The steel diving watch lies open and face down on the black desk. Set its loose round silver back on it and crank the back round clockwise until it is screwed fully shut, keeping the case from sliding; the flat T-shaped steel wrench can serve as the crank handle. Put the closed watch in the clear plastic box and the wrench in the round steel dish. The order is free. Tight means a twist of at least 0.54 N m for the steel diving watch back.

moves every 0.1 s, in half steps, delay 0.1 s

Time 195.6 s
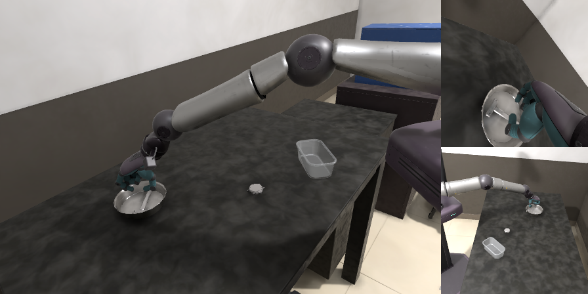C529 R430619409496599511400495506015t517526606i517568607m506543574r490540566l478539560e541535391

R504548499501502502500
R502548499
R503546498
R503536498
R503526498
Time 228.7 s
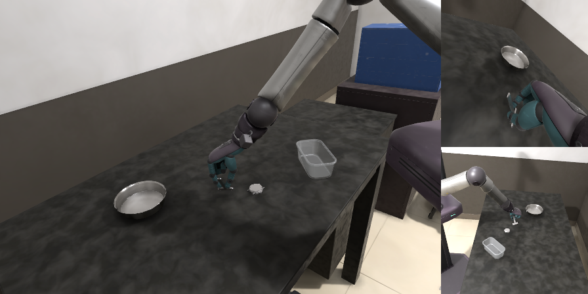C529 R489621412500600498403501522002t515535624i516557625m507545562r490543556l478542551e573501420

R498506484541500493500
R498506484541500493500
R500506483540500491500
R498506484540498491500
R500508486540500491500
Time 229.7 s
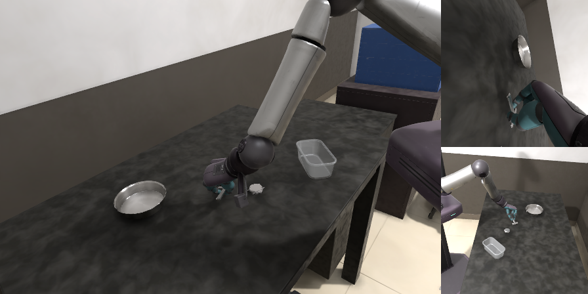C529 R488624408513582556403500522002t515535624i516557625m507545562r490543556l478542551e552506398

R500510490533500494500
R501506492525500494500
hold
hold
R503498500503500500500
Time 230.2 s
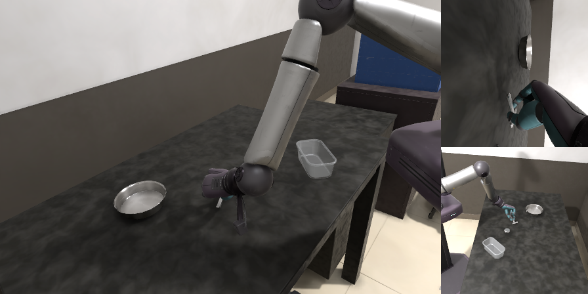C529 R488626407516571569402501522002t515535624i516557625m507545562r490543556l478542551e546510391

hold
R502500499
hold
R510498500
R523498501501498502500
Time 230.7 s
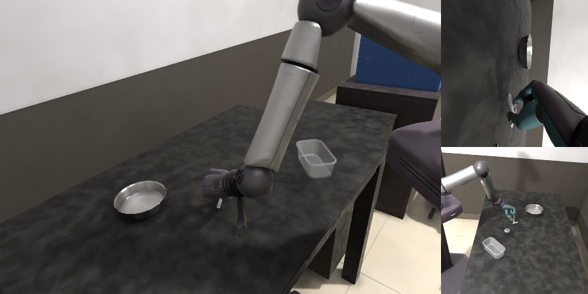C529 R488626408516570569402500522002t515535624i516557625m507545562r490543556l478542551e546510390

R538498505
R551500506504498502500
R555500508504498502500
R556502507504498502500
R556502507504498502500
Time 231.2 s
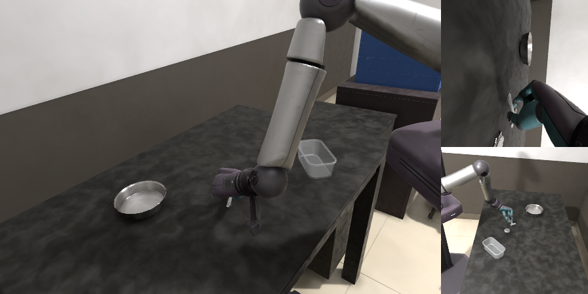C529 R498626409514569571402498520002t515535624i516557625m507545562r490543556l478542551e548508392

R556502507506498501500
R556502507506498501500
R553504506504498502500
R541508503504498502500
R528510502
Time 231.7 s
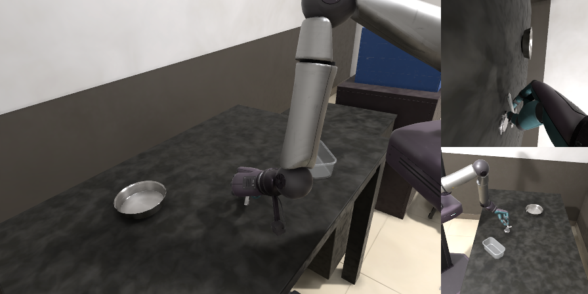C529 R509627410511567573402496519002t515535624i516557625m507545562r490543556l478542551e548508393

hold
hold
hold
hold
R503500498501498504500
R506502498500496507500
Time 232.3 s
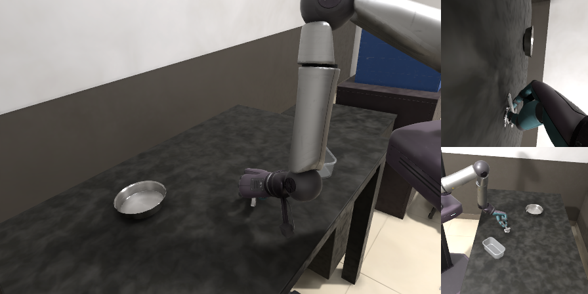C529 R511628410511566574402496518002t515535624i516557625m507545562r490543556l478542551e548509393

R506504498
hold
R503502500
hold
hold
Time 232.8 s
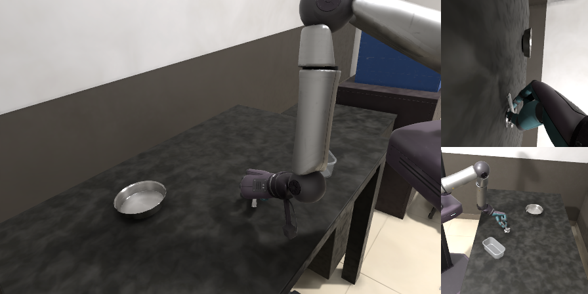C529 R512629410508567574402493517002t515535624i516557625m507545562r490543556l478542551e548510393

R502498499
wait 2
R499498498500500497500
hold
R499498498500502497500
hold
R502500499
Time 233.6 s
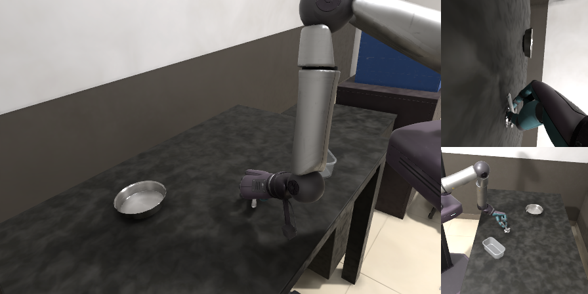C529 R511629410509566574402495517002t515535624i516557625m507545562r490543556l478542551e547510393

R502502499
R502504499
hold
hold
R502500499
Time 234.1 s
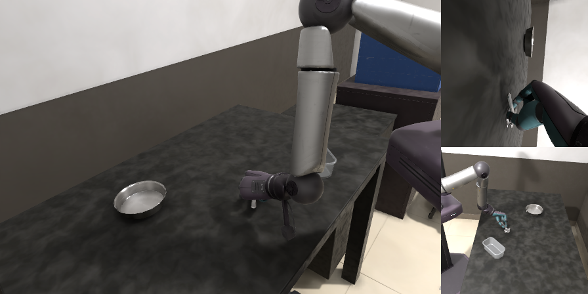C529 R511630410510566574402495518002t515535624i516557625m507545562r490543556l478542551e547510393

hold
hold
hold
R502500499502500499500
R502502499504500499500
R502504499506500498500
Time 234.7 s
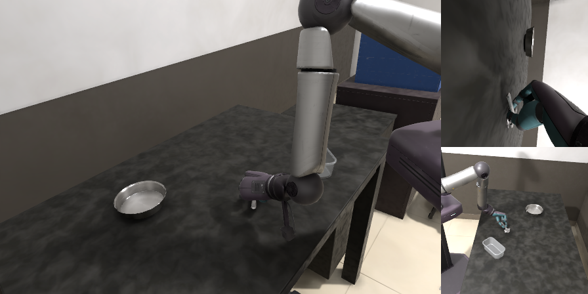C529 R511630410510565575402495517002t515535624i516557625m507545562r490543556l478542551e547511392

R502504499507500500500
R502504499
R502502499504500499500
hold
hold
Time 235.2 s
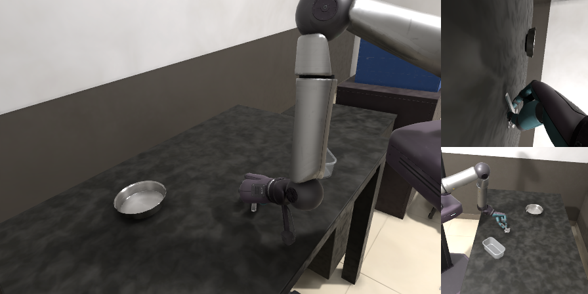C529 R511631410510563577402495517002t515535624i516557625m507545562r490543556l478542551e545513391

hold
Rt501508498i501494498
Rt500499500i500499500
Rt500498500i500502500
Rt500496500i500504500
R503498500t500490500i499511500m500500502r500499502l500499501
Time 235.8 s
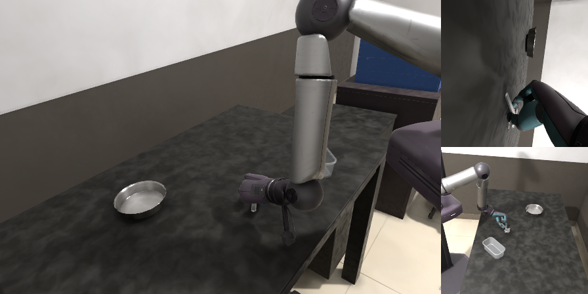C529 R511631410510563577402495517005t515532624i516559626m507545562r490543556l478542551e545513391

Rt500490500i499511500m500497504r500497503l501498505
Rt500494500m500500505r500499505l500499504
R502498499i500503500m500498505r500499503l501498504
Rt500496500i500504500m500500506r500501505l500499504
R502490499t500491500i500508500m500500506r500499505l501499504
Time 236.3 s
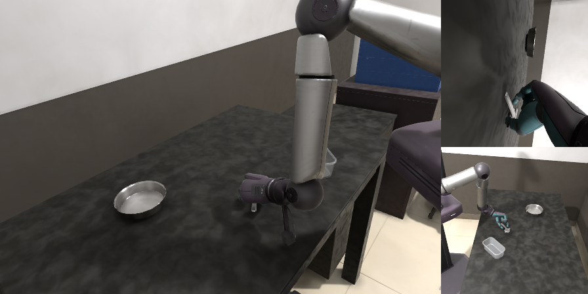C529 R511631410510563577402495517018t515523624i515570625m507543568r490541560l478539555e545513391

R502482499498500501500t500492500i500508500m500501505r500499505l500501503
R501472502492504503500l500500502
R501464504483510504500l500500501
R499462508475514506500
R498466511469518508500e546450544
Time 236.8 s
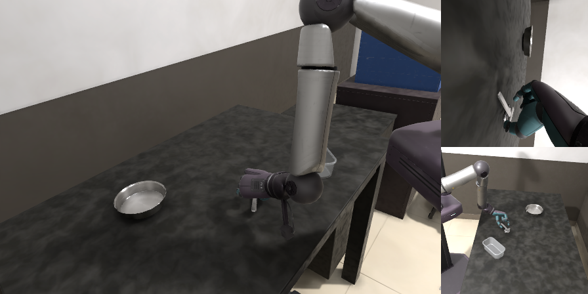C529 R511626411512567573402495521031t515515624i515579625m507544574r490540566l478539559e550506394

R499476513466520507500e546460548
R499484513464522508500
R498490511464522508500
R499492513464522508500
R499494513464520508500
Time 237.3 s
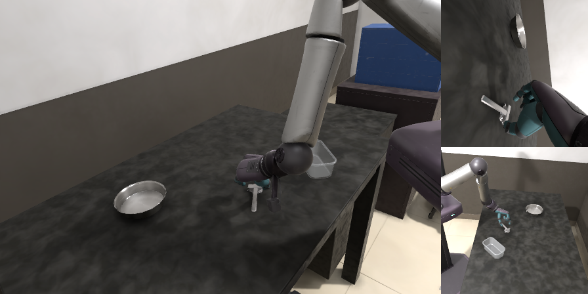C529 R511623413517585551407496537031t515515624i515579625m507544574r490540566l478539560e559498403

R499494513464520508500
R499496513464520508500
R499496513464520508500
R502498513464522508500
R502500513464522508500
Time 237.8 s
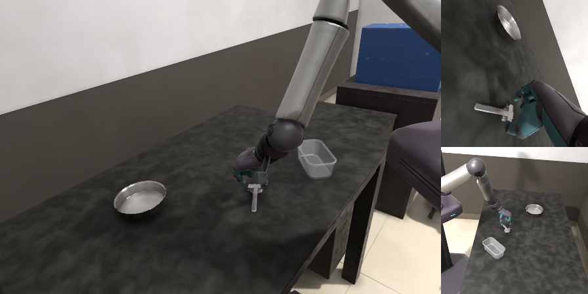C529 R510623415517596523414503551031t515515624i515579625m507544574r490540566l478539560e568495412

R501502512464522508500
R502506513464520508500
R503508510469516508500
R501506509477512506500
R501504502485508503500
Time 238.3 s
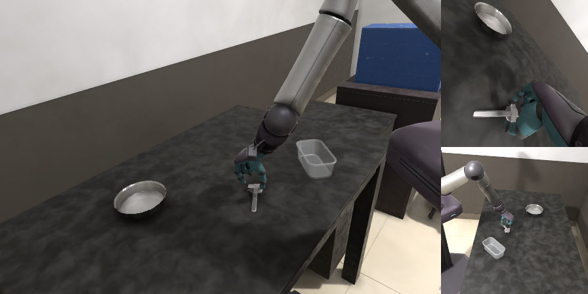C529 R510624417512599494423513562031t515515624i515579625m507544574r490540566l478539560e575496419

R502502499494504502500
R502500499
hold
hold
R503504500
R503510500501502502500
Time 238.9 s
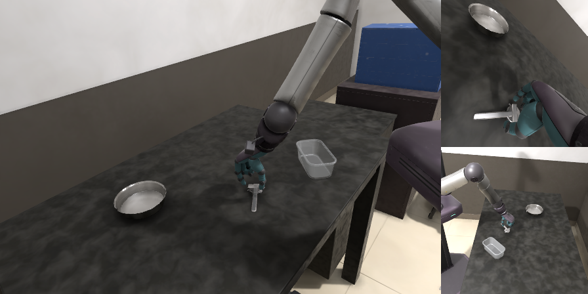C529 R510625417511599491424514563031t515515624i515579625m507544574r490540566l478539560e575496419

R503516500
R502518499
R503518498
R503516498
R502510499
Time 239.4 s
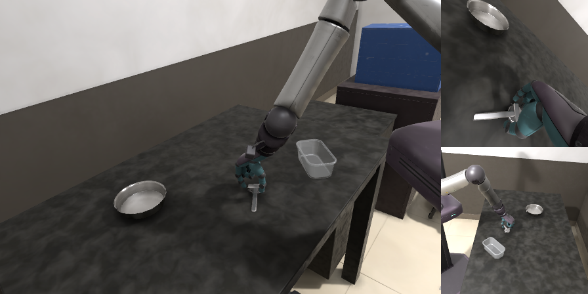C529 R510629417511599491424514564031t515515624i515579625m507544574r490540566l478539560e574500421

R502508499
hold
hold
hold
R503502498504500502500
